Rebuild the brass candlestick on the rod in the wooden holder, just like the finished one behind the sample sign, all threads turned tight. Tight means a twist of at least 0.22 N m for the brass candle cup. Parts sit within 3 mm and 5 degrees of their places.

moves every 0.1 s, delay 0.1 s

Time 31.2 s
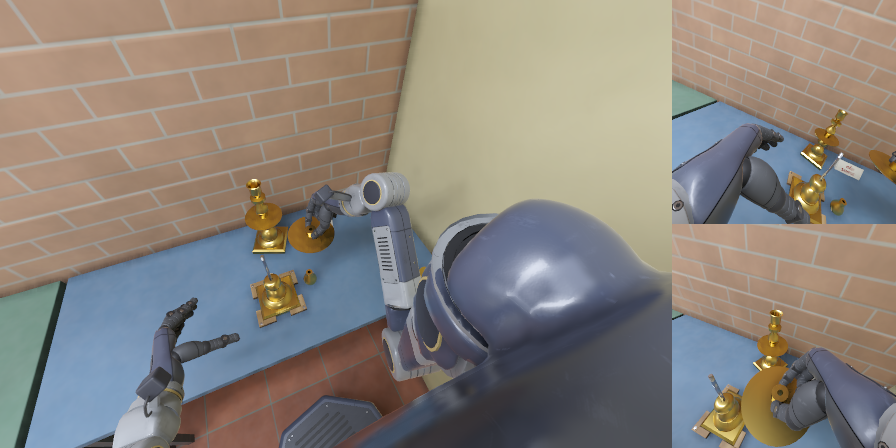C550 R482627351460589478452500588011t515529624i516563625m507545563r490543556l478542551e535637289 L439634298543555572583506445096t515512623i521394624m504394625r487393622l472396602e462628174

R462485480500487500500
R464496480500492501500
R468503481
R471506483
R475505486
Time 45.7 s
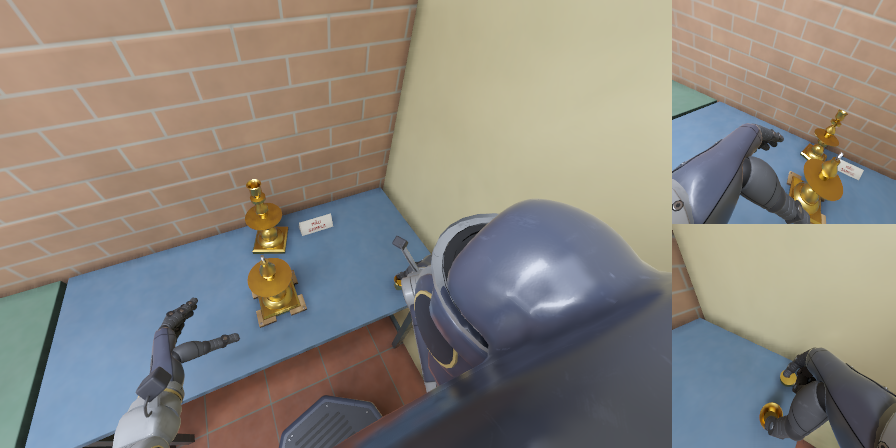C550 R556669346479589541588500547041t515508624i515585625m507544574r490540566l478540560e543626233 L439634298543555572583506445096t515512623i521394624m504394625r487393622l472396602e462628174

R532509501500518500500e487510513
R531512502500518500500
R528514504500517499500
R518516506500511499500
R508516507500505500500
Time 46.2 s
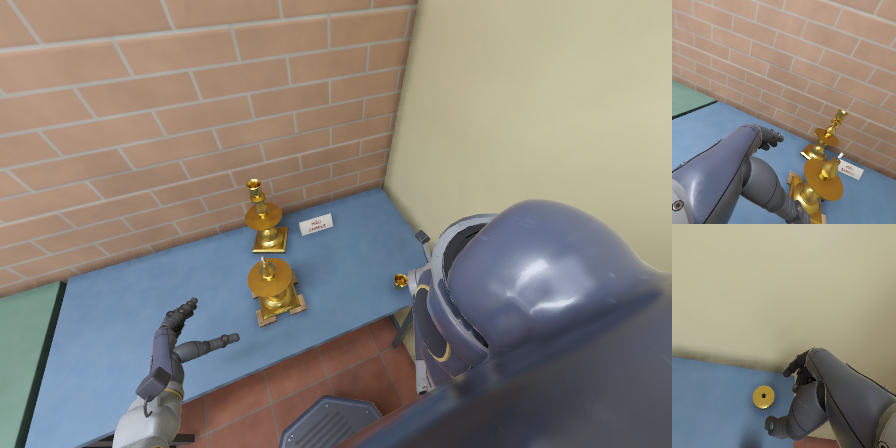C550 R573676348494589546599500514041t515508624i515585625m507544574r490540566l478540560e537632243 L439634298543555572583506445096t515512623i521394624m504394625r487393622l472396602e462628174

R502509504
R500502501
hold
hold
R499508503t500504500i500496500
R499517508i500497500
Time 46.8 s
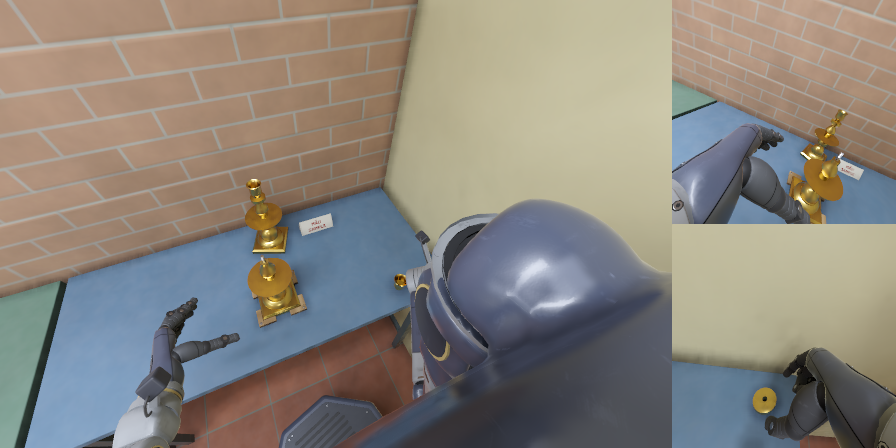C550 R574679349494589546599500513041t515508624i515585625m507544574r490540566l478540560e537633245 L439634298543555572583506445096t515512623i521394624m504394625r487393622l472396602e462628174

R499522511t501510500i501491500m500500498r500501498l501500498
R498522511t500501500i500498500m499500500r500501500l500499500
R498518509t501508499i501491499m500500499r500500499l500500499
R499512506t500498500i500503500m500500501r500500501l500500501
R500505502t500498500
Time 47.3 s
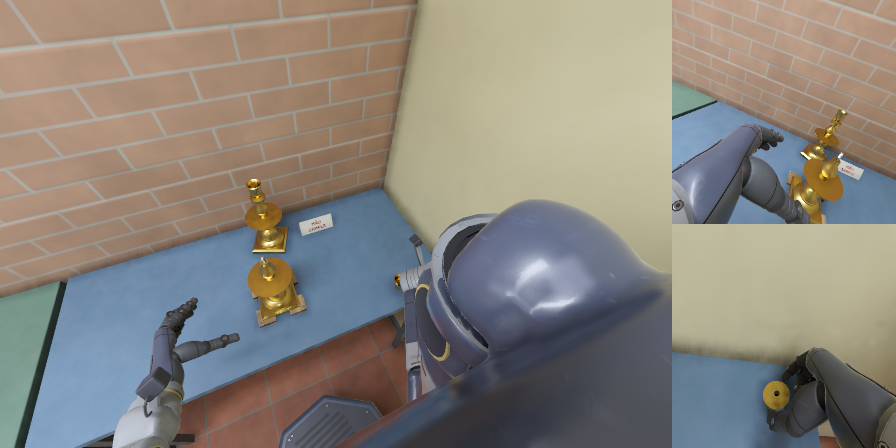C550 R573690355494589545599500513031t515515624i515578625m506544573r490541565l479539559e536635250 L439634298543555572583506445096t515512623i521394624m504394625r487393622l472396602e462628174

R500501499r500500501
R500500499
hold
Rt500505500i500496500
Rt500506500i500495500
Ri500495500
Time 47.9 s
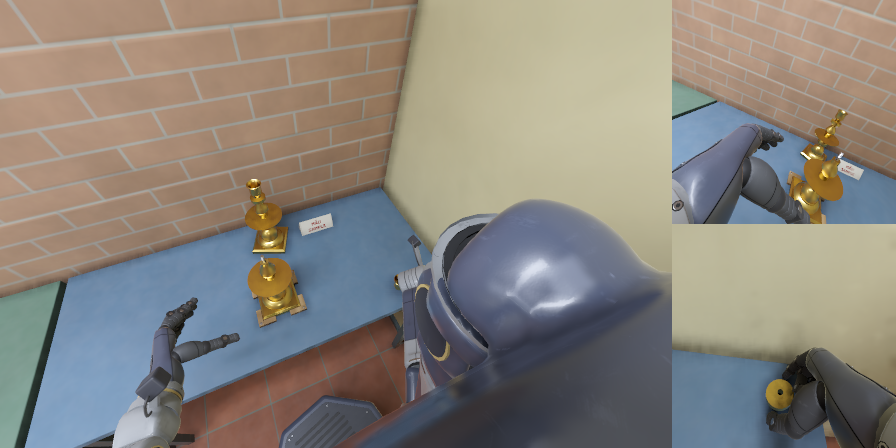C550 R573691355494589546599500513033t515514624i515580626m506544574r490540566l479539559e536635252 L439634298543555572583506445096t515512623i521394624m504394625r487393622l472396602e462628174

Rt500504500i500495500
Rt500504500i500495500
Ri500499500
Ri500496499
Rt500509498i501490498m500500498r500500498l500500498
Rt501515497i502484497m500500497r500500497
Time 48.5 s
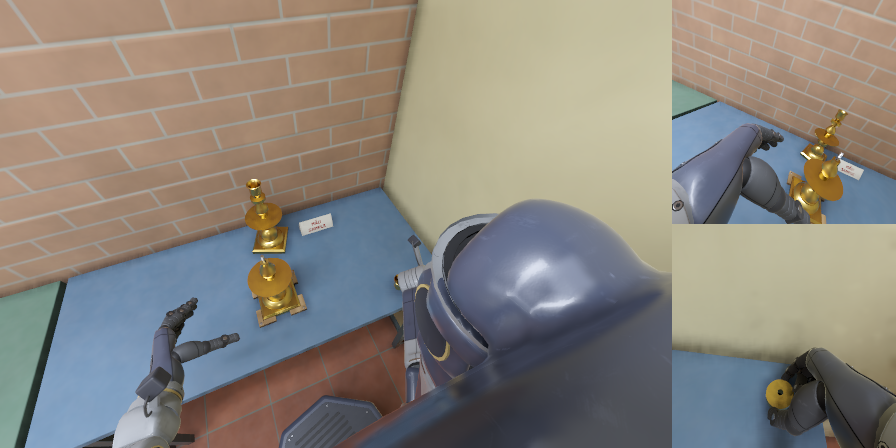C550 R573691355494589546599500513025t516519625i515575626m506544574r490540566l479539559e536635252 L439634298543555572583506445096t515512623i521394624m504394625r487393622l472396602e462628174

Rm500500497l501500497
R500498500t500516497i501484497m500500497r500500497
R500489500t500511498i501489498m500500497r500500497l501501498
R498478502500498500500t500507499i500493499m500500497l501500498
R490471507500493500500m500500497r500500497l500500498
